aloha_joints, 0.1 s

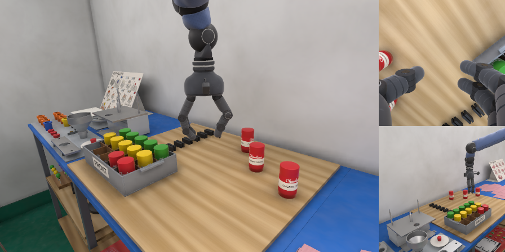R joints 117 28 -118 107 -69 19 21, 740 -109 153, -1 0 -100, -82 57 1, 53, tips 0 -39 176, 15 37 178, -15 37 178. Torso joints 622. Base. Camera 373 -635 388, 49 81 -32, 85 -53 -5
[2.040, 0.483, -2.062, 1.864, -1.205, 0.329, 0.373, 0.35, 0.000, -0.039, 0.176, 0.015, 0.037, 0.178, -0.015, 0.037, 0.178, 0.622, 0.000, 0.000, 0.000]

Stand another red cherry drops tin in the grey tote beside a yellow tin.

[2.029, 0.479, -2.094, 1.759, -1.204, 0.337, 0.273, 0.35, 0.000, -0.038, 0.176, 0.015, 0.037, 0.178, -0.015, 0.037, 0.178, 0.621, 0.000, 0.000, 0.000]
